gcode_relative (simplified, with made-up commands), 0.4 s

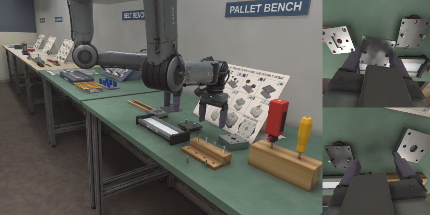R 418 -109 70, 0 0 -100, 17 -99 0, 84. L 370 98 84, 0 1 -100, -15 -99 -1, 71. Base. Camera -308 -756 408, 56 77 -29, 81 -58 4

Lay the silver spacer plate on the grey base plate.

T1 G91 G1 X11.4 Y-62.9 Z-2.7 A-0.2 B0.0 C-15.4 S93.6
T2 G91 G1 X28.1 Y-78.4 Z3.0 A0.0 B0.1 C7.7 S61.1
